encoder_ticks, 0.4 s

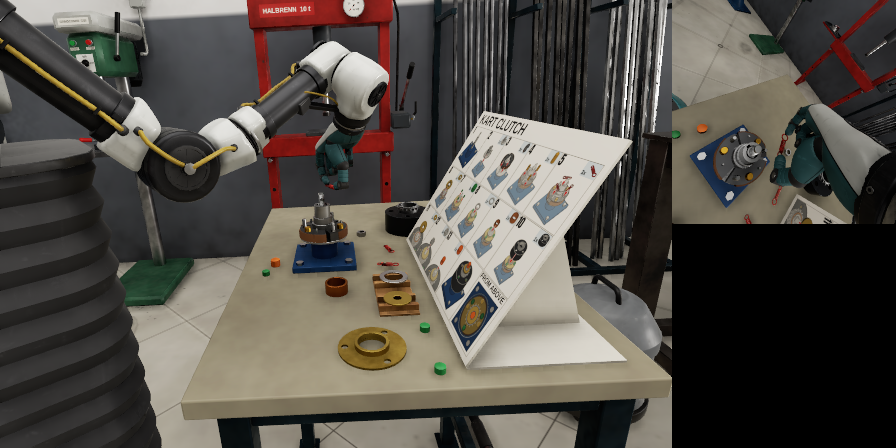R joints 37 0 83 38 -107 -62, 538 -126 985, 0 0 -100, 21 98 0, 22, tips 17 21 107, 17 71 108, 6 45 64, -10 41 58, -22 41 52. Torso joints 443. Base. Camera 73 -776 1185, 55 77 -32, 80 -60 -5
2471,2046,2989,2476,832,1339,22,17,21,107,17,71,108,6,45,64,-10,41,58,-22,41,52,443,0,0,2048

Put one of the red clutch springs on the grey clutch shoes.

2498,2065,2856,2505,833,1156,7,17,25,106,18,66,107,6,45,64,-11,42,57,-21,41,52,443,0,0,2048
